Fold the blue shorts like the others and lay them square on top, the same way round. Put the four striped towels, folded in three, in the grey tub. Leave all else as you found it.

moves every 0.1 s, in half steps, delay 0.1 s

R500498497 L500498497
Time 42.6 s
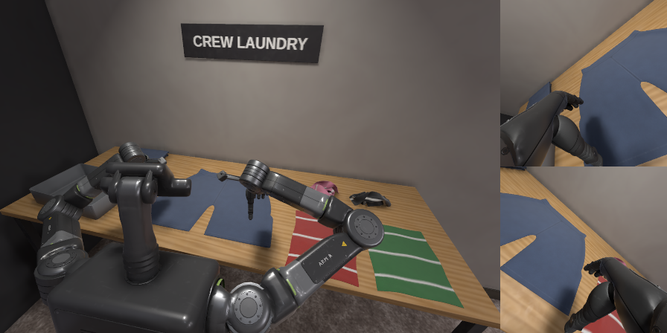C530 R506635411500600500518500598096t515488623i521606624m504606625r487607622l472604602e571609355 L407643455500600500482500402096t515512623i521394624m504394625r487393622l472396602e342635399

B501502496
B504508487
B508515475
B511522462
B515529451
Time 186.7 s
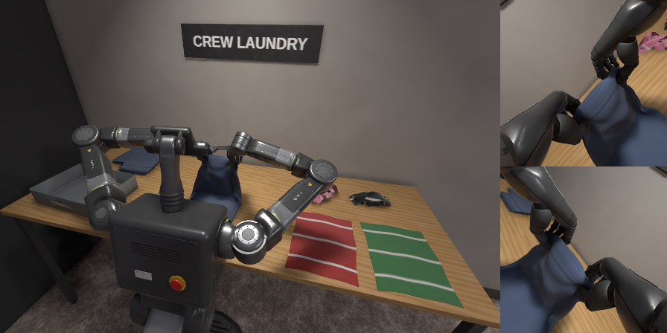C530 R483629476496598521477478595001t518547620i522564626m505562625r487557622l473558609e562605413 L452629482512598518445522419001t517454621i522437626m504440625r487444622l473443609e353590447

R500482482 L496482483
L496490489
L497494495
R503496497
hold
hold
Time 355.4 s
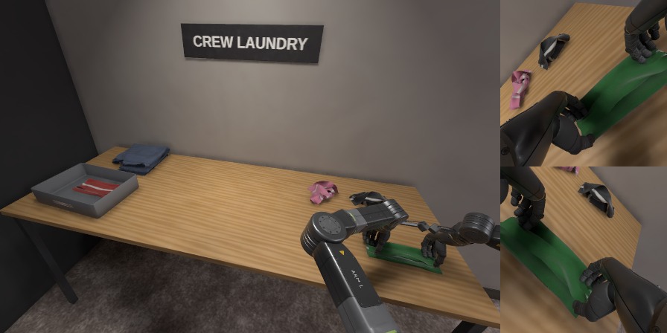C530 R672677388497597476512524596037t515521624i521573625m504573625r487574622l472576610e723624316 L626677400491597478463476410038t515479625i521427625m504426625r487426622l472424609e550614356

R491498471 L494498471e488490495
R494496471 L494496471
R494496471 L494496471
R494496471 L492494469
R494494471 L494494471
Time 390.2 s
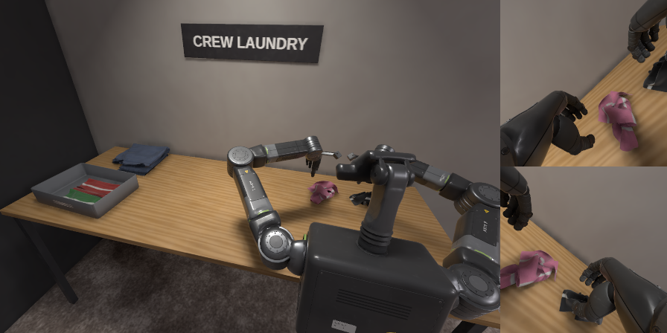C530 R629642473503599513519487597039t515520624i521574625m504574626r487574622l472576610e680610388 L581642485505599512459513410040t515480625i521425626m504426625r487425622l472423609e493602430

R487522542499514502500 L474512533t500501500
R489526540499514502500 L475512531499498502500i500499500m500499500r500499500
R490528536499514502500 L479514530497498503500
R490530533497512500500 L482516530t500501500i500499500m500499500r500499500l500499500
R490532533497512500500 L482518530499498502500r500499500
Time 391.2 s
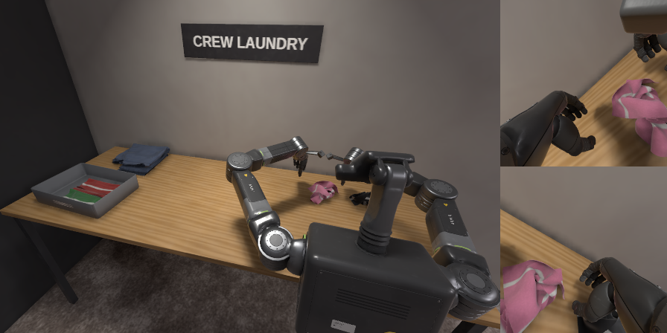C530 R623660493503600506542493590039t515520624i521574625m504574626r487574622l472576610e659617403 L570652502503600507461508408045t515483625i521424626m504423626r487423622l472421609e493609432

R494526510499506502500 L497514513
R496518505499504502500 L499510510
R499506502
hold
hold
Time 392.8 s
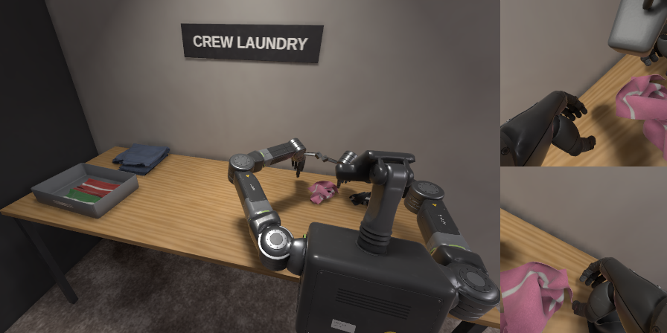C530 R622666496502600504549495587039t515520624i521574625m504574626r487574622l472576610e653620405 L569656506503600507462507408045t515483625i521423626m504423626r487423622l472421609e494610433

R513514498499520502500i500499500m500499500l500499500
R513522498499522502500
R511526499499520502500
R506530500499518502500
R504528501499516502500
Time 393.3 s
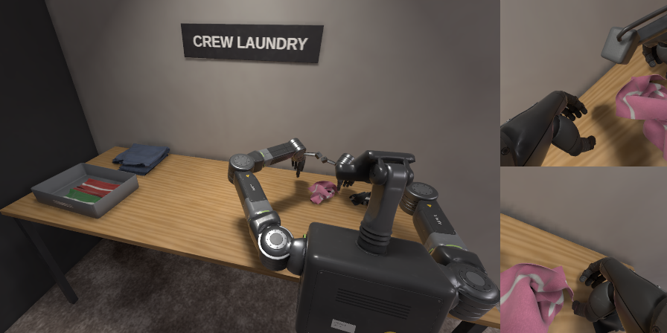C530 R624671496502600503562497578039t515520624i521573625m504573625r487574622l472576610e650623406 L569656506503600507462507408045t515483625i521423626m504423626r487423622l472421609e494610433

R503528500500512500500
R503522500500508500500
R503518497
R503512497499502502500
R501506498
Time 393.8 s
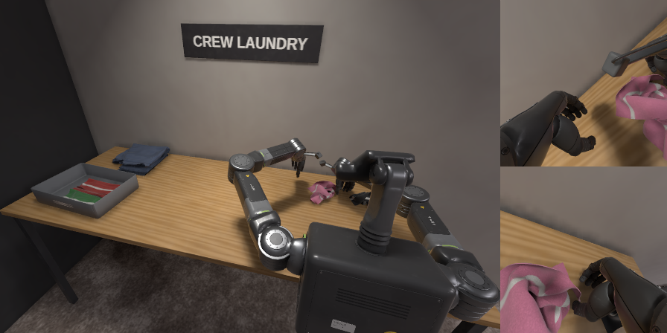C530 R625678497501600502570498572039t515520624i521573625m504573625r487574622l472576610e646626408 L569656506503600507462507408045t515483625i521423626m504423626r487423622l472421609e494610433

hold
hold
hold
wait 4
R504496495
hold
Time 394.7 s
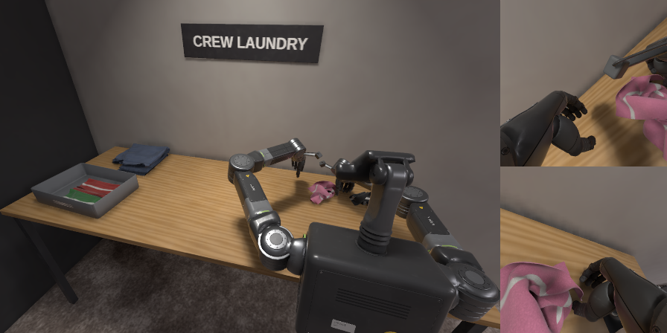C530 R625680497501600501570499571039t515520624i521573625m504573625r487574622l472576610e645627408 L569656506503600507462507408045t515483625i521423626m504423626r487423622l472421609e494610433

R501498496
hold
Rt500503500i500498500m500498500r500497500l500499500
R498498499t500504500l500498500
R499498502t500502500i500498500m500498500l500499500
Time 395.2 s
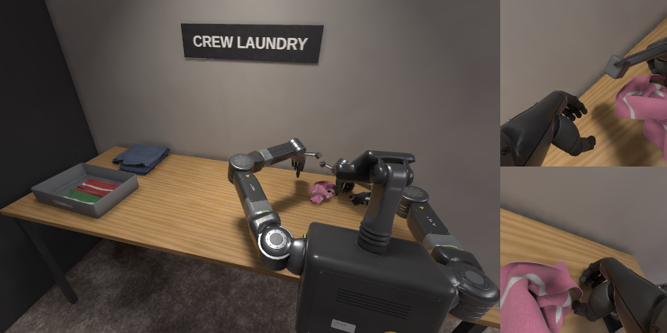C530 R625680497501600501570499571036t515521624i521572625m504572625r487573622l472575610e646627408 L569656506503600507462507408045t515483625i521423626m504423626r487423622l472421609e494610433

R499498502t500503500i500498500r500497500l500496500
R499498502t501511498i500494499m500496499r500495500l500495500
Rt500504500i500496500m500495500l501497500
R497496500t500505499i500497499m500498499r500495500l501495500
R499496502t501513496i500492498m500495499
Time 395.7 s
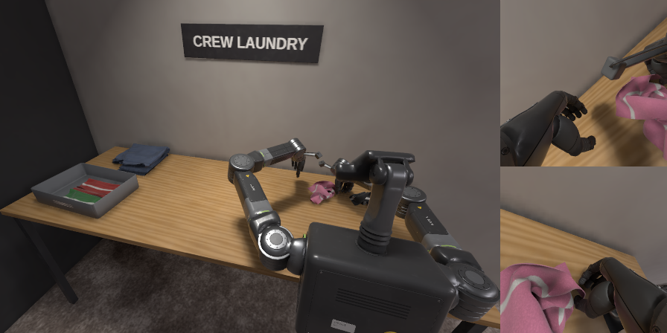C530 R624680498501600501570499571023t516529624i521567625m504567625r487567622l472570610e644627408 L569656506503600507462507408045t515483625i521423626m504423626r487423622l472421609e494610433

R499498502t499502500i500497500m500496500r500496500l500495500
R497498500t499499502i500499501
R497498500t499496503i500500502m500497501r500495500l500495499
R499496502t500501501i500497500m500496500
R499498502t500505500i500495500m500495500r500495500l500495500
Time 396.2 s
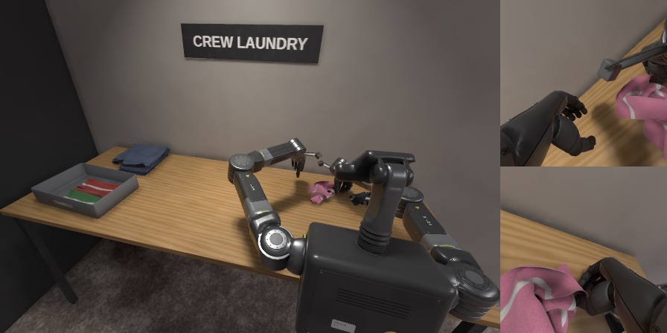C530 R623680499501600501570499571016t515532625i521563626m504562625r487561622l473563609e642627408 L569656506503600507462507408045t515483625i521423626m504423626r487423622l472421609e494610433

R497498500t500503500i500498500m500499500r500496500l500496500
R497498500t501510497i500495499m500498499r500496500l500496500
Rt500502500i500498500m500498500r500500499l500499500
Rt500504499i500498500m500499500r500498499l500498500
Rt500508497i500496498m500498499r500498500l500498500
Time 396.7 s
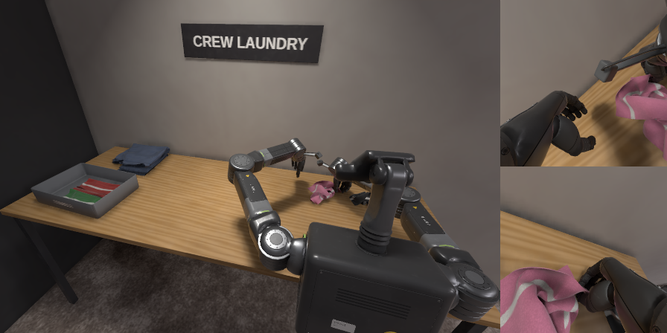C530 R622680500501600501570499571003t516539624i521557625m504558625r487556621l472558609e640627409 L569656506503600507462507408045t515483625i521423626m504423626r487423622l472421609e494610433

Rt502519492i499490496m500495498r500497500l500497500
Rt504528486i499485493m501492496
Rt504528485i499483493
Rm501492497r500499500
Rm500492497
Rt505524487
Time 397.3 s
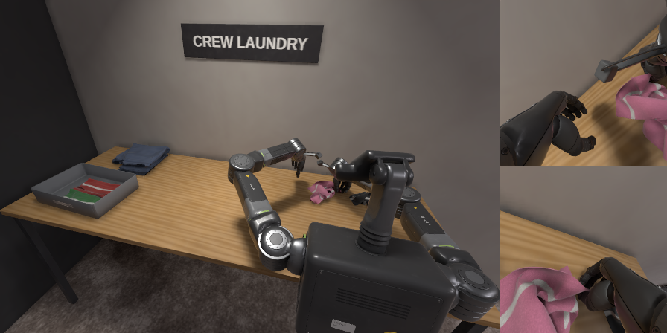C530 R622680500501600501570499571000t514546621i522557625m505557624r487553621l472555609e640627409 L569656506503600507462507408045t515483625i521423626m504423626r487423622l472421609e494610433

Rr500499500l500499500
Rm500491496
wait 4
R504492495500496500500 L503500497499500502500t500501500i500499500l500499500
R505486494500492500500 L506502500
R507482492500486500500 L510504501
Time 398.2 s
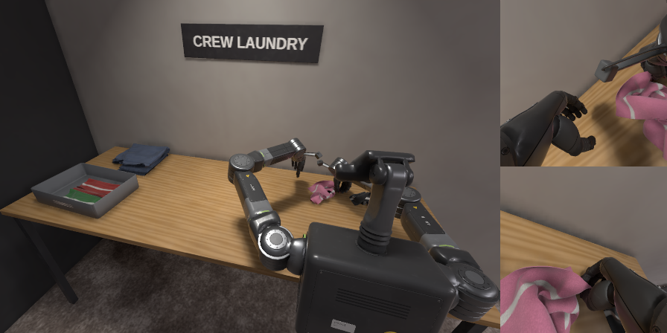C530 R622679499501600501569499572000t513547621i522556625m503556625r487552621l472554609e640627409 L569656506503600506462507408045t515483625i521423626m504423626r487423622l472421609e495610433

R508478491500482500500 L511506499497500500500m500499500r500499500
R512476489500478500500 L514508499
R513474488500472500500 L517508499t500501500i500499500r500499500l500499500
R515476486502470501500 L518508497499500502500
R516478488502470501500 L518508497m500499500r500499500
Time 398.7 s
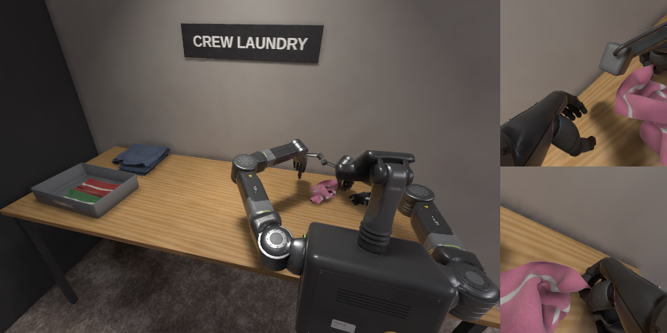C530 R625674498501600501555498583000t513548620i522555625m503556625r487552621l472554609e650624406 L572658506502600505462505408047t515484625i521422626m504422626r487422622l472420609e498611434

R516482488500470500500i498484493 L518508497
R515484486500470500500 L520508496t500501500
R515486486500470500500t505523488i497484493 L521508497500500500500
R515486486500472500500 L524510497
R516488488499472502500m501491496r500499500 L527516497
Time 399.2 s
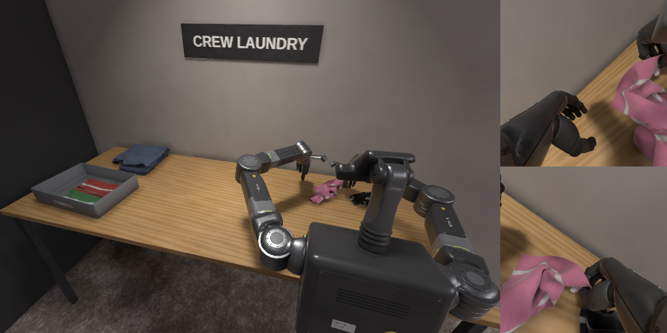C530 R628670495501600502531498595000t514548620i523555624m503556625r487552621l472554609e662623402 L577661506502600504462504408049t515485625i521422626m504421626r487421622l472419609e502612436

R515492489499474502500i499483492l500499500 L530520497i500499500r500499500l500499500
R514494491500476500500t507523487 L530520497
R511494491502480501500m501490496 L528518498
R508494491502486501500i496484493 L523514498e527504505
R507496492500490500500 L515512498
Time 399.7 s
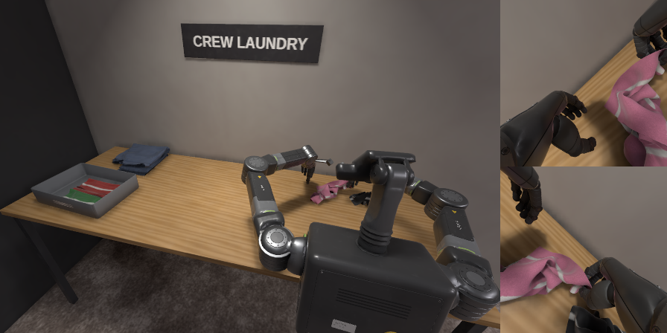C530 R632668493500600502509498600000t514549621i525554624m503557625r487551621l472553609e669623398 L584666506502600504462504408049t515485625i521421626m504421626r487420622l472418609e508615438

L508504497500500500500
Rr500499500l500499500
hold
hold
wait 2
L498496499
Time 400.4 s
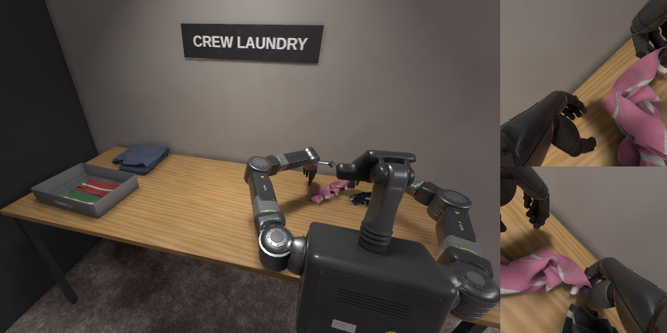C530 R632668492500600502504498600000t514549620i525553624m503556625r487550621l472552609e671623397 L587668506501600503462504408049t515485625i521421626m504421626r487420622l472418609e510615438

R498498499
hold
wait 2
L508498499
R500498497500498503500 L517498502
R501498498500498506500 L529498504499502502500
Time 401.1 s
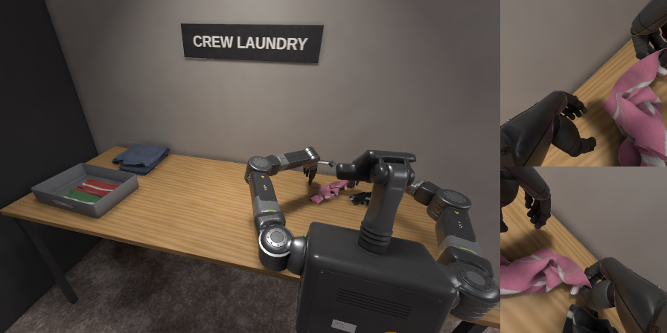C530 R632668492500600502504498600000t514549620i525553624m503556625r487550621l472552609e671623398 L588668506502600503462504408049t515485625i521421626m504421626r487420622l472418609e511615438

R503498497500498506500 L539498504t500499500i500501500r500501500l500501500
R503496497501496508500 L546500505500502500500
R503496497501496508500 L547502507500504500500m500501500
R501498498499496507500 L546504508r500501500
R500498497500496506500 L542504507500502500500t500499500i500501500r500501500l500501500
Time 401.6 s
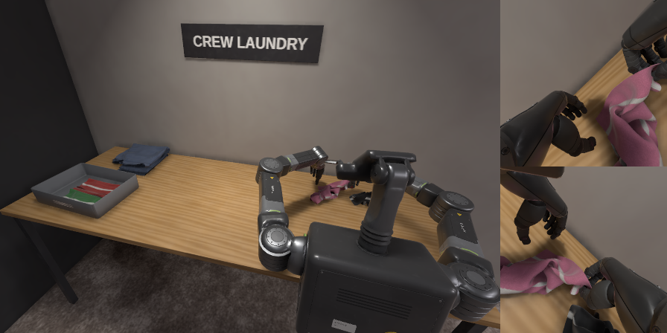C530 R633668492494600502501498600000t514549620i525553624m503556625r487550621l472552609e672625397 L598669509501600502459502409048t515485625i521422626m504422626r487421622l472419609e521617439

R500498497500498506500 L533508505m500501500
R500498497500498506500 L526508501500502500500r500501500
L516508500i500501500
L508510499
L503520500
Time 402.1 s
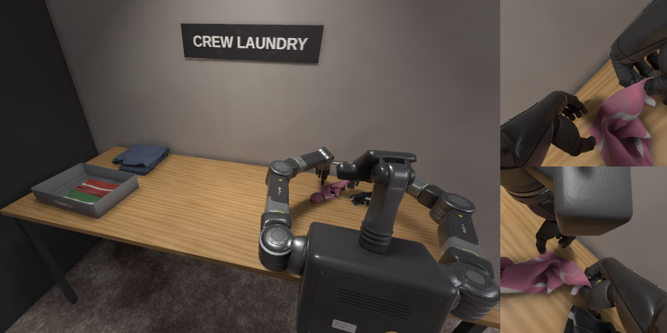C530 R633669492489599502499498600000t514549620i525553624m503556625r487550621l472552609e673626396 L605671510501600502458502409046t515484625i521423626m504423626r487422622l472420609e531620439

L498528499e507512501
L498532499
L500526497
L498522496
L498516496
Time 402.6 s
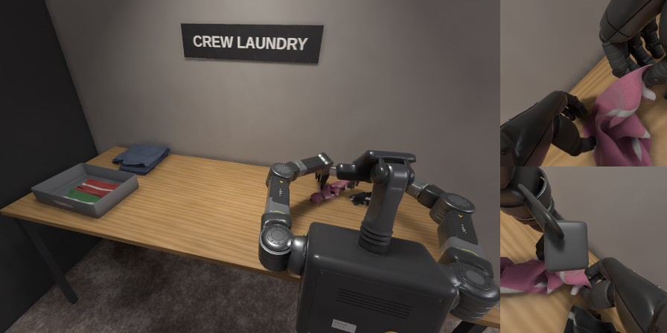C530 R633669492490599502499498600000t514549620i525553624m503556625r487550621l472552609e673626396 L606679510501600502458502409046t515484625i521423626m504423626r487422622l472420609e532623439

hold
L498506499
hold
Lt500499500
hold
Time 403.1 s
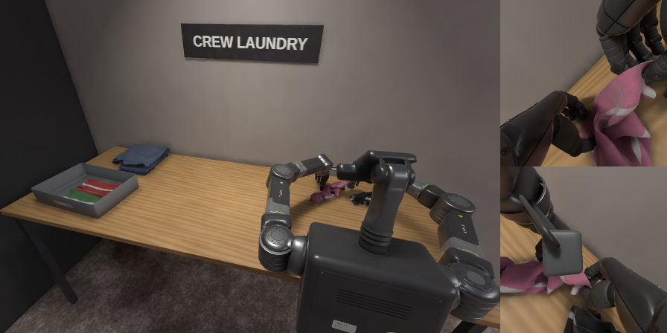C530 R633668492490599502499498600000t514549620i525553624m503556625r487550621l472552609e673626396 L606680510501600502458502409046t515484624i521423626m504423626r487422622l472420609e533624439

hold
Lt501498500
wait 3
Lt500496500i500502500m500503500r500503500l500502500
L497504495t500495499i500503499m500502499r500507500l500507500
Lt500498500i500503500m500502500r500502500l500501500
L495504493t500497500i500502500m500501500r500504500l500505500
R498496499 L495504493t501489498i500506499m500503499r500504500l500504500
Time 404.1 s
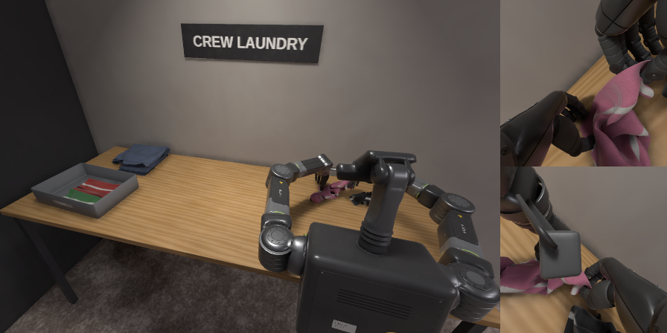C530 R632668492490599502499498600000t514549620i525553624m503556625r487550621l472552609e673626396 L606680510501600501458502409042t515482624i521426625m504425625r487427622l472424609e532624439

L495504493t500496500i500504500m500505500r500503500l500504500
L495504493t500497500i500504500m500505500r500503500l500503500
R498498499 L495502493t500499501
L495504493t500498501i500504500m500505500r500504500l501504500
L495504493
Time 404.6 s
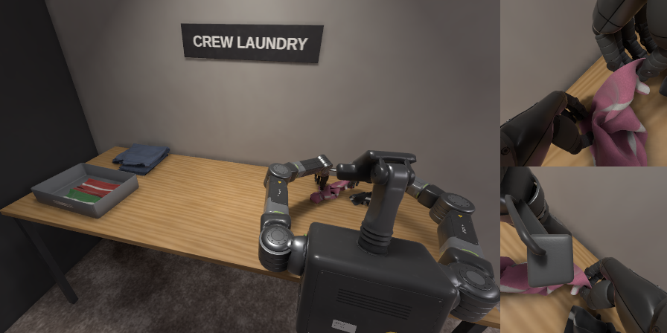C530 R632668492490599502499498600000t514549620i525553624m503556625r487550621l472552609e673626396 L605680508501600502458502409028t515474624i521431625m504431625r487431622l472429609e530623439

L495504493t500498501i500505500m500505500r500504500l500504500
L495504493t500497500
L495504490t500497500i500504500m500504500r500504500l500504500
Lt500497500i500503500
L495502493i500504500m500504500r500504500l500504500
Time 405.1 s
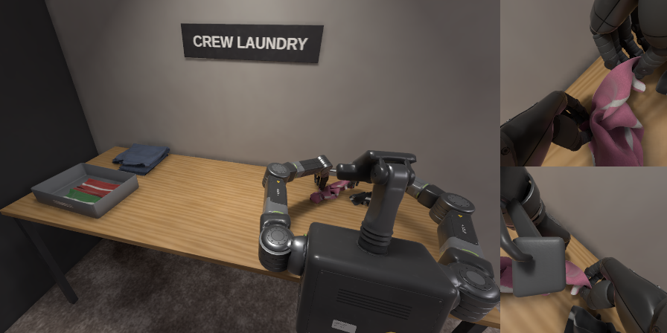C530 R632668492490599502499498600000t514549620i525553624m503556625r487550621l472552609e673626396 L604680507501600502458502409016t515468624i521437625m504437625r487437622l472435609e529623439

L495502493t500498501m500503500
L495502493t500498501i500505500m500505500r500504500l500504500
L497502492t500498501
L497502492t500495499i500504499r500505500l500505500
Lt502484494i499510496m500505498r500507500l500507500
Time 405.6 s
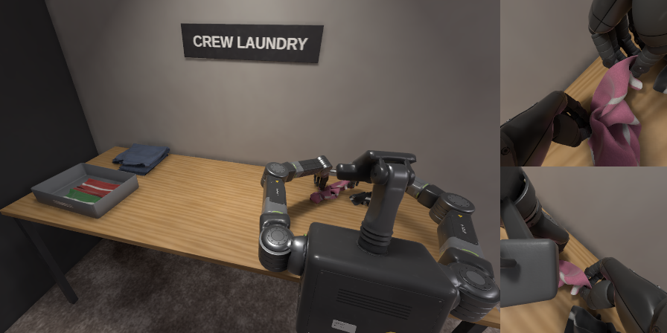C530 R632668492490599502499498600000t514549620i525553624m503556625r487550621l472552609e673626396 L604680506501600502458502409005t515463624i521443626m504443625r487442622l472440609e527622439

Lt503479491i499512495m500506497
L497502497t502486495i499509497m500505498
Lt502486495i500510497
Lt503476488i499515493m501506497r500501500
L497500497t504473486i499518493m501507497r500501500l500502500
L498500496i498518492m501507497r500502500
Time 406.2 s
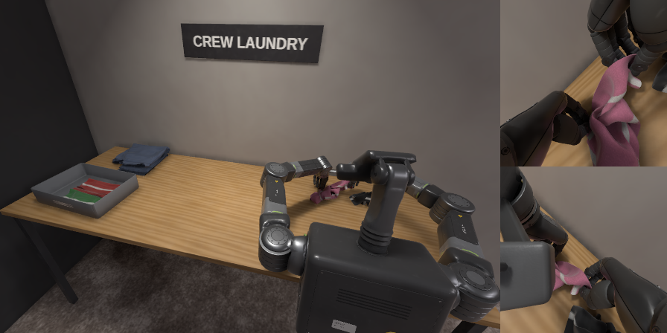C530 R632668492490599502499498600000t514549620i525553624m503556625r487550621l472552609e673626396 L604680506501600502458502409000t515457622i521445625m504447624r487449622l472447610e527622439

Lt504474486
Lt504474486i498519492m500507497l500501500
Lr500501500
Lt507474486l500501500
Lt507473486i503521491m502507497r500501500
Lr500501500l500501500
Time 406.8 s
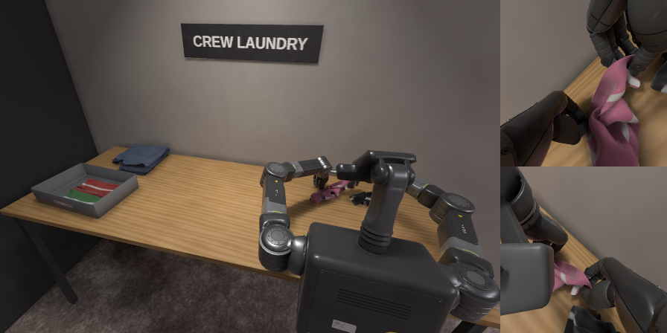C530 R632668492490599502499498600000t514549620i525553624m503556625r487550621l472552609e673626396 L604680505501600502458502409000t512455622i516445626m503449623r487451622l472449610e526622439

hold
hold
L497496497
R497494497 L494490498
R495492496501500498500 L491482498
R495488496503500497500 L490476496
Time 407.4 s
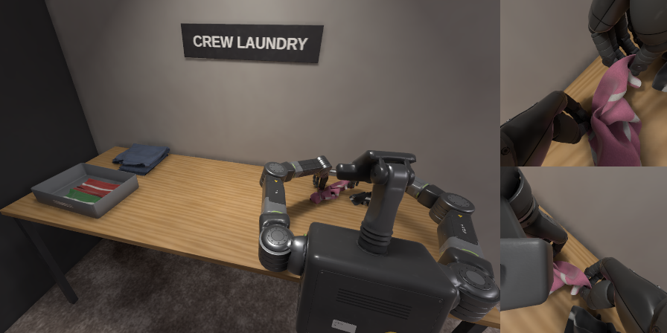C530 R632668492490599502499498600000t514549620i525553624m503556625r487550621l472552609e673626396 L603680505501600502458502409000t515455622i521446626m505448625r487452622l472450610e526622439

R497488495503502497500 L488470495501500498500
R495486493 L486466495e484482497
R492486493501502496500 L483466496e484478497
R494484495501502496500 L481466494503500500500
R494484495501502496500 L481468494
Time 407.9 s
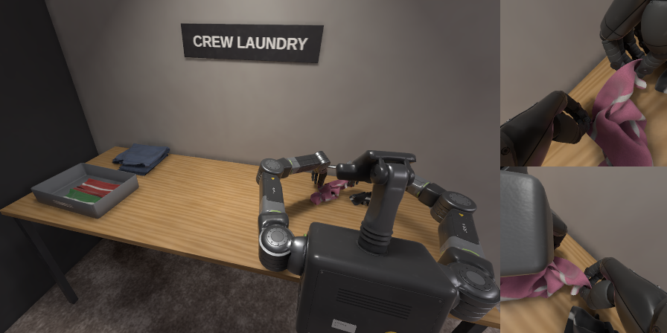C530 R631665492492600503500497600000t514549620i525553624m503556625r487550621l472552609e673624396 L600673505501600503458503409000t515455622i521446626m505448625r487452622l472450610e522617439

R494482495503502497500 L480466493
R492482493503502497500 L481468491
R494482492 L480468493501498498500
R494482492501502496500 L479470490
R492480493 L477470490
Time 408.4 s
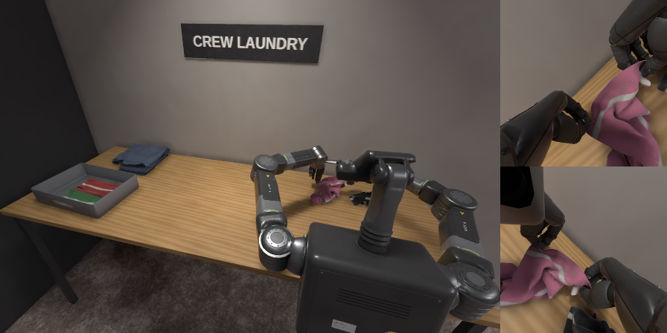C530 R630662491495600505502495600000t514549620i525553624m503556625r487550621l472552609e673622396 L595665504502600504459504409000t515455622i521446626m505448625r487452622l472450610e516613438

R492480493503502497500 L478470489502498501500
R494480492 L476470487
R495480493501502496500 L476470487501498498500
R495478493 L476472487501498498500
R494480492 L478478489
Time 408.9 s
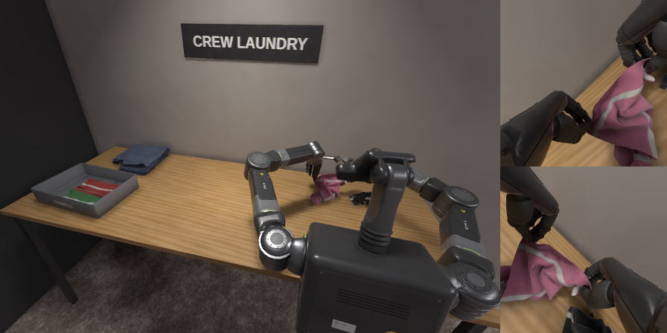C530 R628658489498600506503494600000t514549620i525553624m503556625r487550621l472552609e672619396 L590658502502600505460506408000t515455622i521446626m505448625r487452622l472450610e509610437

R495484493501500498500 L481480489
R497488495 L487484491500498500500e491488495
R498490496501502498500 L490488494
hold
R500496497
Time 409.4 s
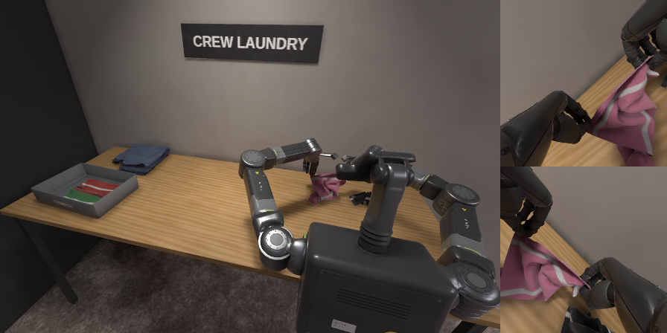C530 R627654488500600507504493600000t514549620i525553624m503556625r487550621l472552609e672616396 L585653499503600506462507408000t515455622i521446626m505448625r487452622l472450610e504607435

hold
hold
L500496497
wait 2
R503498497
hold
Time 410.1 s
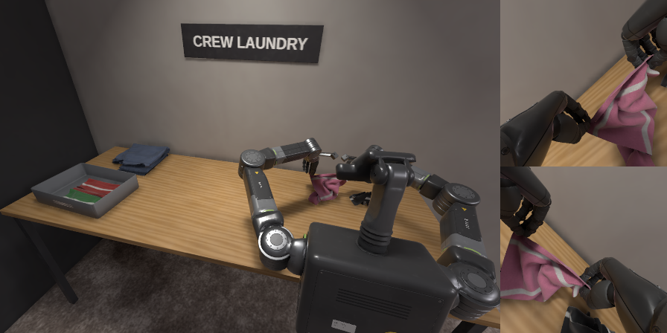C530 R627653488500600507505493600000t514549620i525553624m503556625r487550621l472552609e672616396 L584653499502600506462506408000t515455622i521446626m505448625r487452622l472450610e504607435

hold
R500498497
L500498497
hold
R500494497 L500494497503500500500
R500486494 L500486494
R499476492503500500500 L497476492
R498466487 L496466489501500498500
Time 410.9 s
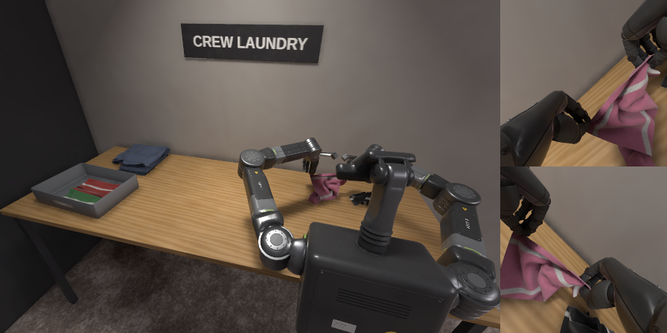C530 R627652488500600507505493600000t514549620i525553624m503556625r487550621l472552609e672616396 L584652499503600507462507408000t515455622i521446626m505448625r487452622l472450610e504606435

R496458486503502500500 L496458486
R498448485503502500500 L495450485504500498500
R497444482506502500500 L493444483
R496442480506502500500 L492442482504500498500
R493444481 L493442481504500498500e492474488
